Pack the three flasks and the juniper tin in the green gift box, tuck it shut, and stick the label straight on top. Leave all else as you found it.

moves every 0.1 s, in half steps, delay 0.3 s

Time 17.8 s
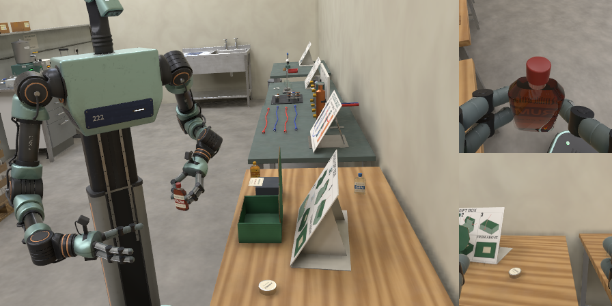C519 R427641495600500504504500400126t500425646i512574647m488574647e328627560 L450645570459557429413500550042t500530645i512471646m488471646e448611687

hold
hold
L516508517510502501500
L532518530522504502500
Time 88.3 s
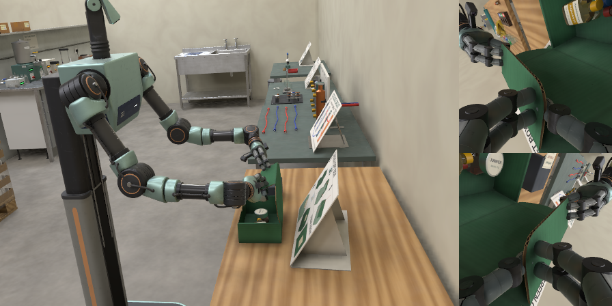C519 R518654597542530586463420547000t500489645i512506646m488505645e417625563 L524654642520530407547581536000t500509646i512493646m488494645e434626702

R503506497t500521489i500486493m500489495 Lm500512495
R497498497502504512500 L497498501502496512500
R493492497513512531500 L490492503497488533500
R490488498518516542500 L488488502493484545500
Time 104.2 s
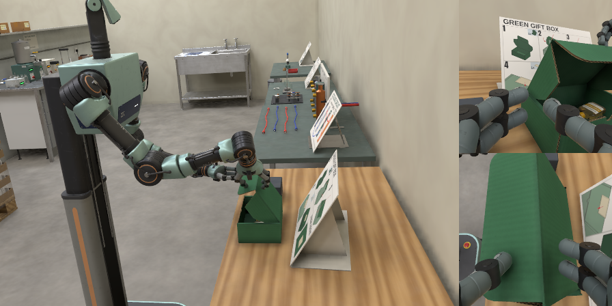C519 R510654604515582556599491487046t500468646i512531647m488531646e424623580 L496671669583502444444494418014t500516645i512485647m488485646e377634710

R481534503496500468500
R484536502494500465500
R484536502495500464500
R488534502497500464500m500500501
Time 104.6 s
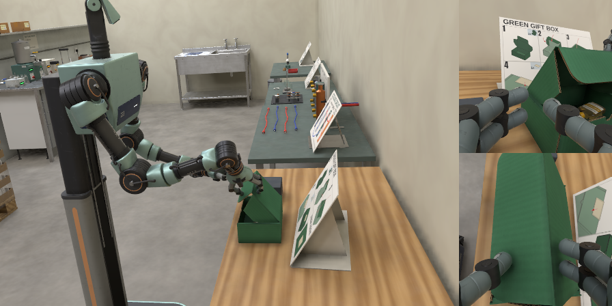C519 R505660604531579554595471487046t500468646i512531647m488531646e410630583 L496671669583502444444494418014t500516645i512485647m488485646e377634710

R491538501496500468500
R491538501497500471500
R488536502496500477500
R485534500497500486500
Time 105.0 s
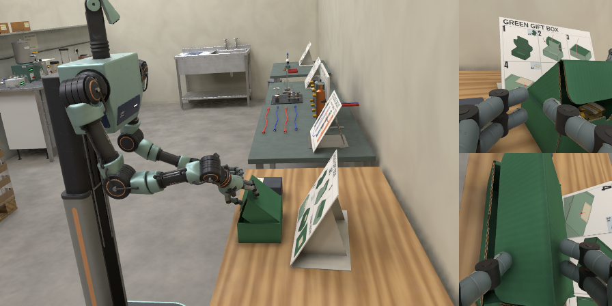C519 R502668605550570551584447489046t500468645i512531647m488531646e395635585 L495671669583502444444494418014t500516645i512485647m488485646e377634710

R485524500501500507500m500497500
R487516501505500530500m500497499
R491514501506500539500m500495499
R489518500504500543500m500494499
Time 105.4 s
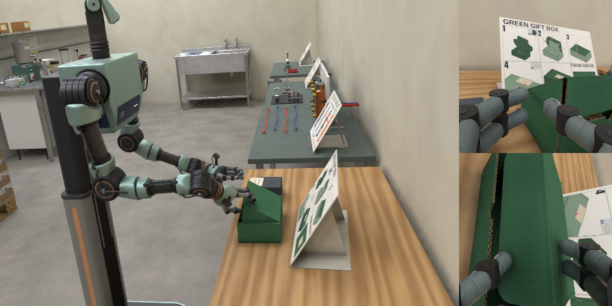C519 R501674605561562550575434491047t500468645i512531647m488533647e386636586 L496671669583502444444494418014t500516645i512485647m488485646e377634710

R489522500504500543500m500494499
R491522501505500541500
R494520500506500533500m500493499
R496514500504500523500m500493499
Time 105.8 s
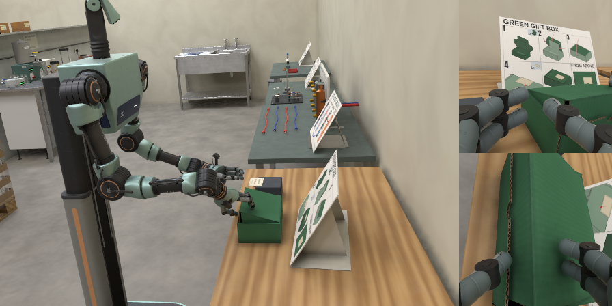C519 R498679605545573552588454489048t500468646i512531647m488534647e393635585 L496671669583502444444494418014t500516645i512485647m488485646e377634710

R496508500501500513500
hold
hold
R494486500 L500500511518506499500t500504501i500496500m500496501
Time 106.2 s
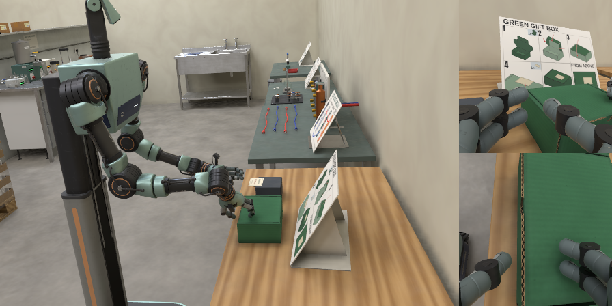C519 R496683606527579554596476487047t500468646i512531647m488532647e402633583 L496671669583502444444494418014t500516645i512485647m488485646e377634710

R492468499 L504502523538512498500
R494446498506500500500m500500501 L506502535553516497500t500503500
R491436496510498502500m500503501 L505504541562518497500m500498500
R489430485520498504500m500504501 L504504543567518494500
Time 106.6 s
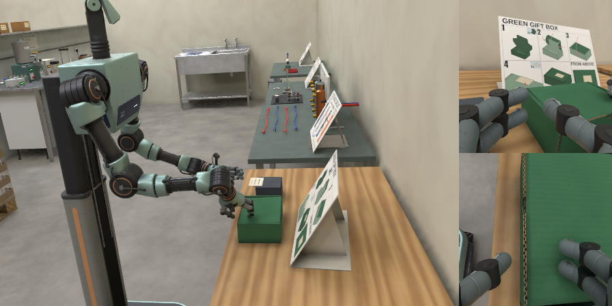C519 R495682605524580554597479487045t500468646i512531647m488529646e402633583 L496671669582504442442498418015t500517645i512484647m488485646e377634711

R488424471536496506500m500503500 L505504541568514493500
R487416458548494509500 L504504543569512489500
R487420456551494507500 L503504540567508488500
R487420456553494508500 L503504542568502486500
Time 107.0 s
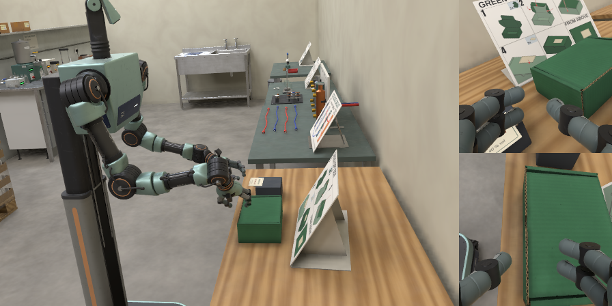C519 R494670604523576561597482486045t500468646i512531647m488529647e402633579 L497673678574529439433533434021t500520645i512481647m488481647e379631724

R487426462546496508500 L502506544566500481500
R489440470538498507500 L499508545566498479500
R490456477530498506500 L498508547567496477500
R494476487518498503500 L501508541556498473500
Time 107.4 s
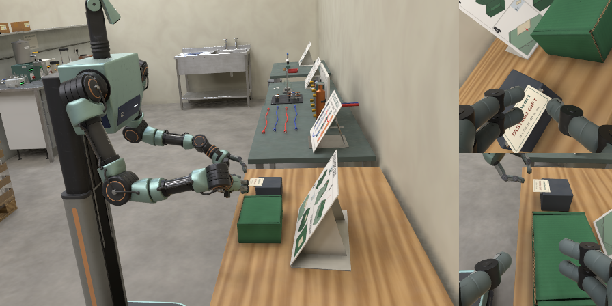C519 R491652596515551585599494486046t500468646i512531647m488531647e404630559 L498675688574550456434566464022t500520645i512481647m488481647e378629729

R497490497 L502510533541502473500
L499506519521502485500
hold
hold
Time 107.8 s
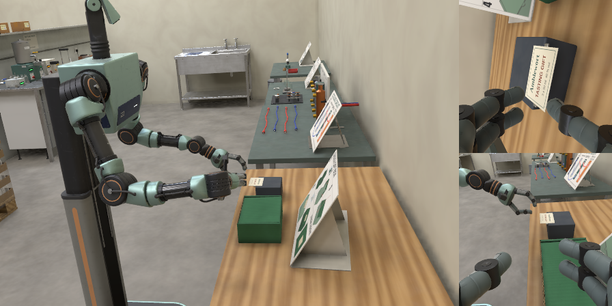C519 R489642591512532594599501487046t500468646i512531647m488531647e405627552 L499676698584551481448585499022t500520645i512481647m488481647e373629724

hold
hold
hold
L505510498500498500500i500501500m500501500
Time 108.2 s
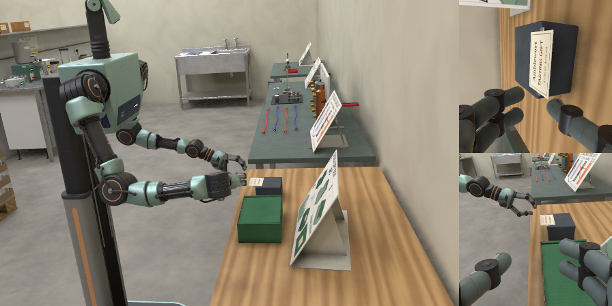C519 R489641591512531594599501487046t500468646i512531647m488531647e405627552 L499677700587547485454588508022t500520645i512481647m488481647e372629723

L512522496t500497500i500503500m500503500
L522532494t500494498i500506498m500505498
L526538493500498500500t500498500i500502500m500502500
L531528493t500493497i500507498m500506498
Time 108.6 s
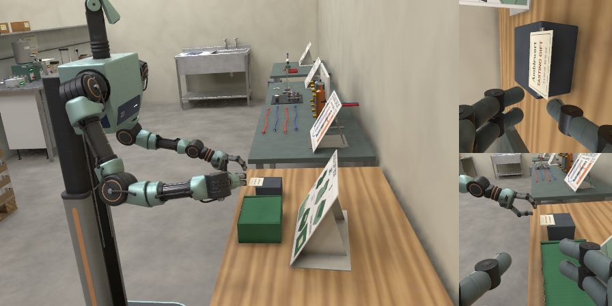C519 R489641591512531594599501487046t500468646i512531647m488531647e405627552 L499678700587547485454588508022t500520645i512481647m488481647e373630722

L528514494t500502501i500499501m500499501
L520504497m500499501
L513500499t500503502m500498501
L507500499
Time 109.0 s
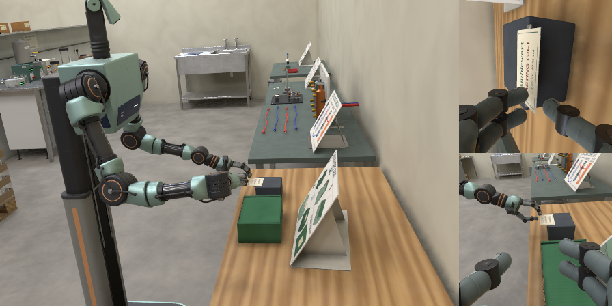C519 R490641591512531594599501487046t500468646i512531647m488531647e405627552 L505685699587547486454588507014t500516645i512485646m488484646e379633717

hold
hold
L499496502
Lt500496500i500505500m500504500
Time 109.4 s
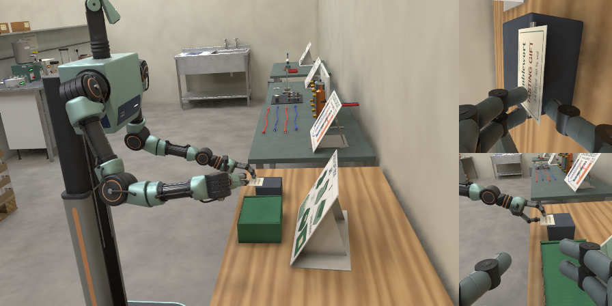C519 R489641591512531594599501487046t500468646i512531647m488531647e405627552 L509687698587547486454588507015t500517645i512484647m488484647e383634715

Lt500495500m500505500
Lt500495500i500506500m500505500
Lt500495500i500506500m500505500
Lt500495500i500506500m500505500
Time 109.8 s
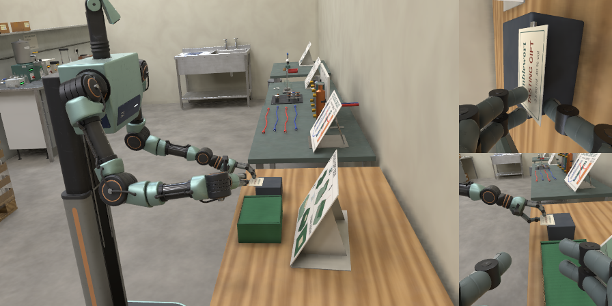C519 R489641591512531594599501487046t500468646i512531647m488531647e405627552 L509686698587547486454588507012t500515646i512486647m488486647e383634715

Lt500495500i500506500m500505500
Lt500495500i500501500m500505500
Lt500491496i500508496m500507497
Lt500482489i500516491m500514492
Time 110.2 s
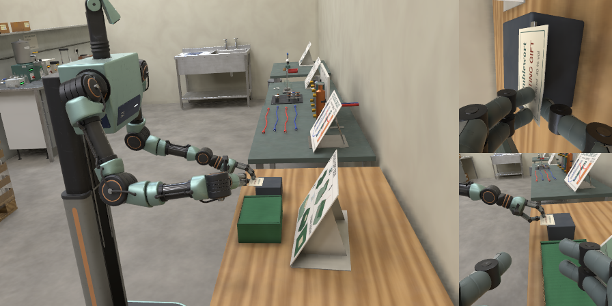C519 R489641591512531594599501487046t500468646i512531647m488531647e405627552 L509686698587547486454588507002t500510646i512491647m488491647e383634715

L500498500504500501500t500476483i500523487m500520488
L498494499509500504500t500478485
L499490497515500506500t500478486
L501486496517500507500m500520490
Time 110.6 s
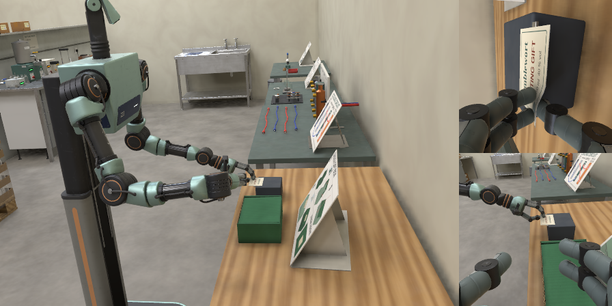C519 R489641591512531594599501487046t500468646i512531647m488531647e405627552 L510686698587547486454588507000t500506645i512493647m488493647e383634715

L500480494519498507500
L500478494517498505500i500521489
L499474491516500502500
L498470488516500498500
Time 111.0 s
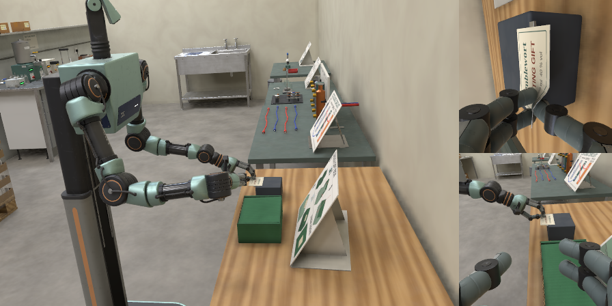C519 R490641591512531594599501487046t500468646i512531647m488531647e405627552 L510685698585552492449585517000t500505644i512494646m488494646e384634713

L496470488512500496500t500476486i500518490
L494470489508500497500
L492466493
L491470494501500496500
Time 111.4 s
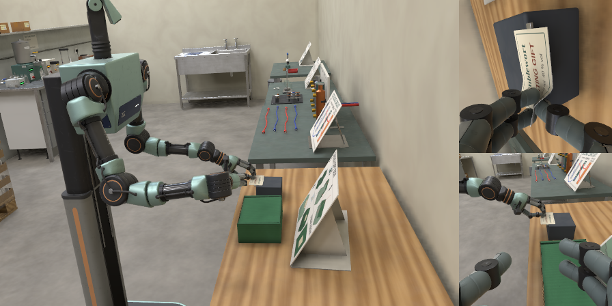C519 R490642591512531594599501487046t500468646i512531647m488531647e404627552 L511682696584555500447580527000t500507644i512496646m488494646e384635708

hold
hold
hold
L504504501
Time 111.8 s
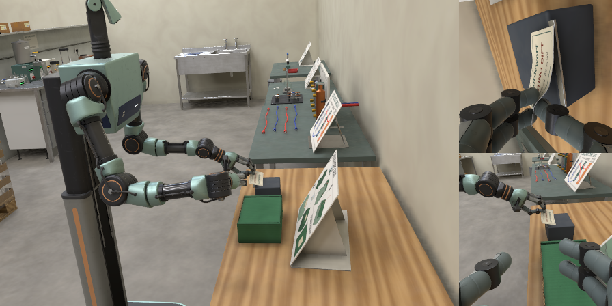C519 R490641591512531594599501487046t500468646i512531647m488531647e404627552 L510677694584554502448580530000t500506644i512496646m488494646e382635705

L500502500
L496496500
L492490503494502500500
L489480506486502497500
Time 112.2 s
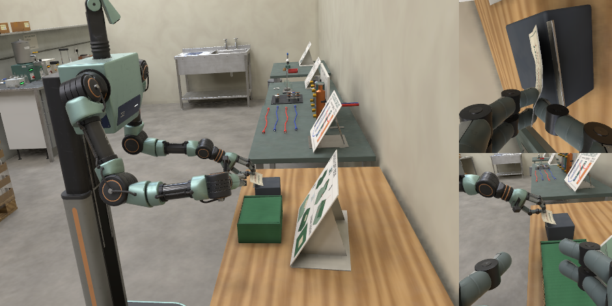C519 R490642591512531594599501487046t500468646i512531647m488531647e405627552 L510678695584554502448580530000t500506644i512496646m488494646e382635705

L489464511476496495500
L497452514467488496500
L523440518465466495500
L551438518469446496500
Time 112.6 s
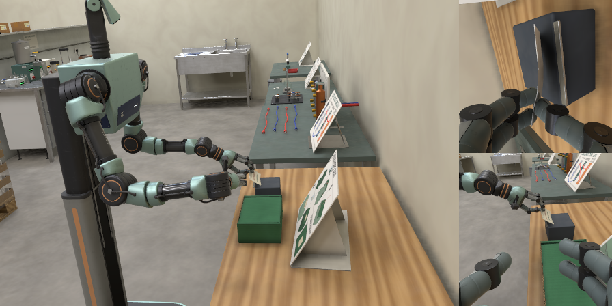C519 R489641591512531594599501487046t500468646i512531647m488531647e405627552 L509674695585552498450583524000t500506644i512496646m488494646e381635708

L555446513477448497500
L541462510484460498500
L521478506492478499500
hold
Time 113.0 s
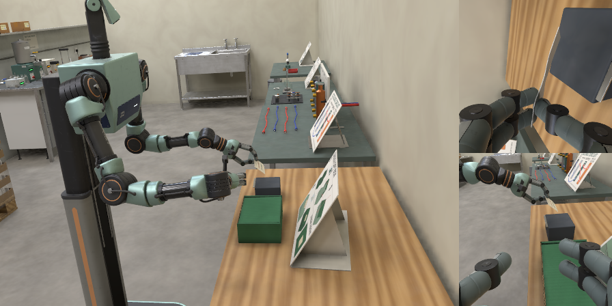C519 R489641591512531594599501487046t500468646i512531647m488531647e405627552 L516662699586550509451587489000t500506644i512496646m488494646e385636708

hold
hold
B500500499
B498496491
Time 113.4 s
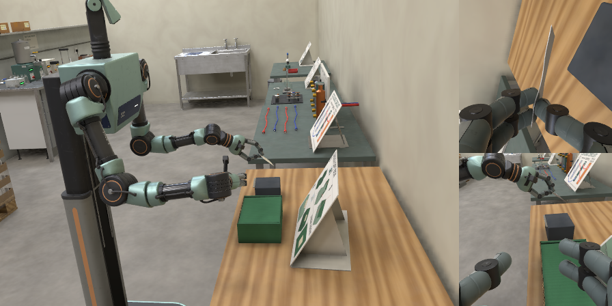C519 R490641591512531594599501487046t500468646i512531647m488531647e404627552 L520659700584550519454586478000t500506644i512496646m488494646e392637701

B494489476
B489481459
L492492493 B486476446
B483472437
